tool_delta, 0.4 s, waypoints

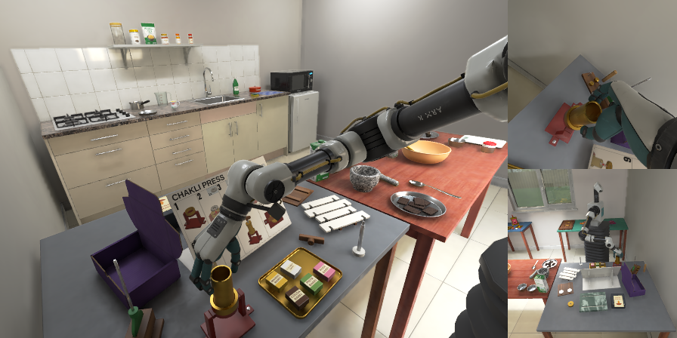R -90 430 390, 0 100 1, -74 1 -68, 54, tips 15 12 124, 24 81 126, 6 81 125, -10 40 66, -22 39 59. Base. Camera 594, -2 41 91, 100 5 0

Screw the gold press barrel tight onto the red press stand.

R500501499499500423501t500500500i500501500m500501500r500500500l500500500 B501500500
